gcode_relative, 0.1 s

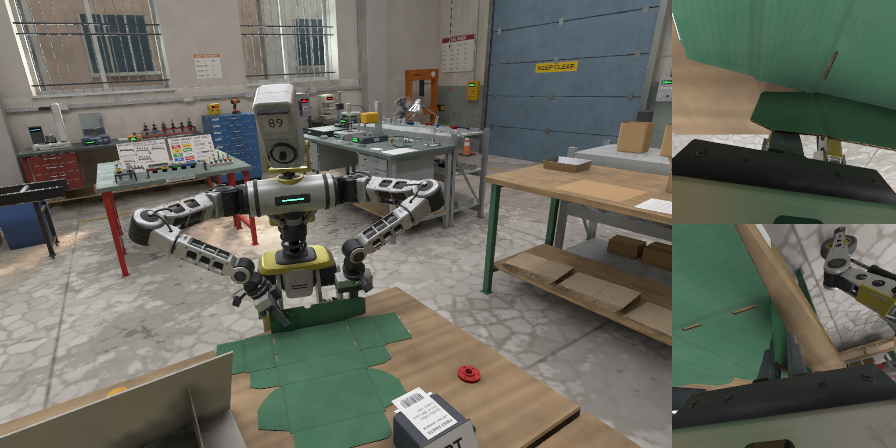R 340 -71 861, 4 50 -86, -100 5 -2, 9. L 294 152 856, -20 -1 -98, 4 -100 0, 0. Base. Camera 1390 -75 1541, -93 16 -34, 19 98 -5

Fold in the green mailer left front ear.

T1 G91 G1 X0.0 Y0.0 Z0.0 A0.0 B0.0 C0.0 S0.1
T2 G91 G1 X13.0 Y4.3 Z0.4 A-0.1 B-1.1 C-0.1 S0.0
